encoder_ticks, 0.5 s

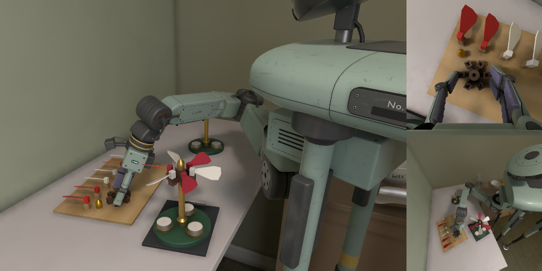R joints 37 97 -74 132 -90 78 40, 577 256 895, 23 35 -91, 84 -54 0, 65. Torso joints 590. Base. Camera -108 551 1362, 70 -60 -39, -65 -76 1
2471,3151,1210,3549,1028,2937,2509,65,590,0,0,2048

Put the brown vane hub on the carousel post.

2489,3177,1269,3528,1091,2969,2502,60,590,0,0,2048
